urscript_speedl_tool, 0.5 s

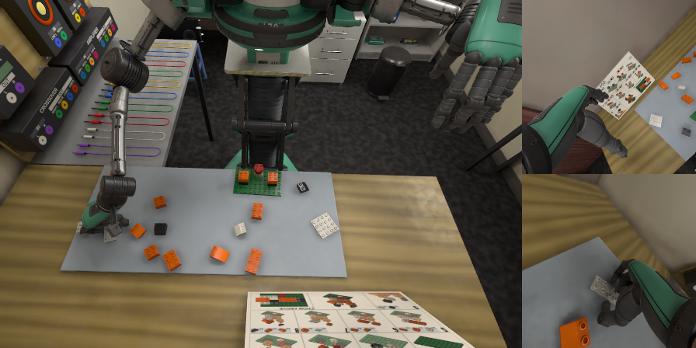R -430 729 247, -1 100 1, -96 -1 -28, 26, tips 16 19 106, 16 75 107, 7 44 74, -10 40 66, -21 39 59. L 288 253 308, 0 100 0, 28 0 96, 96, tips 15 12 123, 21 -106 124, 4 -106 125, -13 -107 122, -28 -104 102. Base. Camera 739, 2 85 53, 100 -3 0

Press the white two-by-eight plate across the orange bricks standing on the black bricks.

speedl(in_tool([0.000, 0.001, 0.012, 0.00, 0.00, -0.02]), a=5) # right
rq_move(186) # right
set_thumb([0.002, -0.001, 0.000]) # right
set_index([0.000, 0.000, 0.000]) # right
set_middle([0.000, 0.000, 0.000]) # right
set_ring([0.000, 0.000, 0.000]) # right
set_little([0.000, 0.000, 0.000]) # right
speedl(in_tool([0.000, 0.000, 0.000, 0.00, 0.00, 0.00]), a=5) # left
rq_move(0) # left
set_thumb([0.000, 0.000, 0.000]) # left
set_index([0.000, 0.000, 0.000]) # left
set_middle([0.000, 0.000, 0.000]) # left
set_ring([0.000, 0.000, 0.000]) # left
set_little([0.000, 0.000, 0.000]) # left
set_base([0.000, 0.000, 0.000])
